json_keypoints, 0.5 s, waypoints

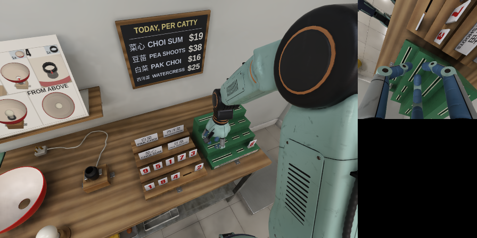R 407 -30 941, -2 -1 -100, 98 19 -2, 24, tips 0 -20 146, 17 10 146, -17 10 146. Base. Head -10 48. Camera 49 196 1535, 66 -12 -74, -18 -98 0
{"arm": {"points": [408.8, -28.8, 1060.6, 385.3, -34.0, 941.0, 428.2, -25.7, 940.2], "thumb": [0.0, -20.3, 146.4], "index": [16.8, 9.8, 146.4], "middle": [-17.1, 10.3, 146.5]}, "base": [0.0, 0.0, 0.000], "head": [-0.181, 0.840]}

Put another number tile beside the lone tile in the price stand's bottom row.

{"arm": {"points": [397.3, 169.2, 1048.2, 375.4, 164.7, 928.3, 418.1, 173.3, 928.1], "thumb": [0.0, -21.0, 145.9], "index": [16.9, 9.8, 146.4], "middle": [-17.4, 10.4, 146.6]}, "head": [-0.181, 0.842]}
